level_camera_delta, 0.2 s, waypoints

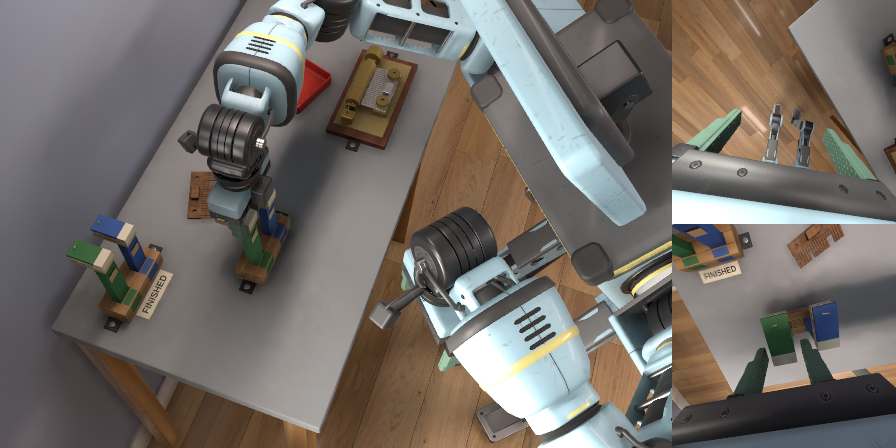R -120 962 560, 0 100 0, 35 0 94, 44. L 138 889 362, 0 100 0, -35 0 94, 110. Base. Camera 1127, 2 87 50, 100 -2 0

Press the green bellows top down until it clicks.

R500501500499500500458 L500500500 B500500500
